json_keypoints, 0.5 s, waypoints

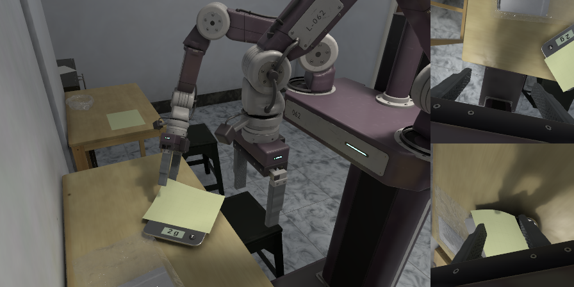R 486 -277 60, 38 42 -82, -56 -61 -57, 60. L 402 83 234, 0 0 -100, 0 -100 0, 110. Camera 669 478 626, -36 -79 -49, -91 42 0
{"right": {"points": [440.6, -327.1, 159.4, 508.6, -252.4, 83.2, 464.0, -301.1, 37.8]}, "left": {"points": [402.4, 83.0, 353.5, 402.4, 18.1, 233.4, 402.4, 148.1, 233.6]}}

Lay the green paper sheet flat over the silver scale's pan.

{"right": {"points": [418.7, -354.1, 179.1, 481.3, -275.1, 102.7, 440.1, -326.8, 57.4]}, "left": {"points": [402.3, 82.8, 353.5, 402.4, 17.9, 233.5, 402.4, 147.9, 233.6]}}
